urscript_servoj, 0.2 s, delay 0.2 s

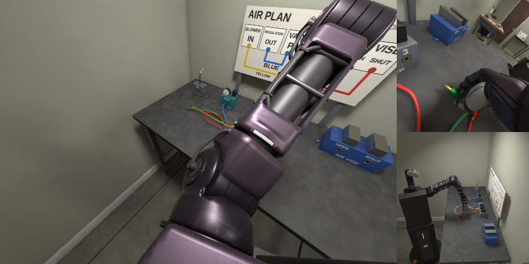R joints 36 135 -118 107 -81 46 -16, -127 -538 64, 5 -17 -98, -94 32 -11, 9, tips 13 27 104, 20 50 105, 5 47 105, -9 36 47, -19 35 43. Torso joints 663. Base. Head -71 48. Camera 74 -78 533, 22 -63 -74, -95 -32 0
servoj([0.6214, 2.3526, -2.0527, 1.8672, -1.4149, 0.7978, -0.2774])
rq_move(227)
set_thumb([0.013, 0.027, 0.104])
set_index([0.020, 0.050, 0.105])
set_middle([0.005, 0.047, 0.105])
set_ring([-0.009, 0.036, 0.047])
set_little([-0.019, 0.035, 0.043])
set_torso([0.663])
set_base([0.000, 0.000, 0.0000])
set_head([-1.2406, 0.8346])

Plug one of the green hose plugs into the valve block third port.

servoj([0.7314, 2.2652, -2.1409, 1.6224, -1.3043, 0.8328, -0.4394])
rq_move(255)
set_thumb([0.015, 0.044, 0.098])
set_index([0.018, 0.042, 0.102])
set_middle([0.005, 0.040, 0.101])
set_ring([-0.009, 0.036, 0.046])
set_little([-0.018, 0.035, 0.043])
set_base([0.000, 0.000, 0.0003])
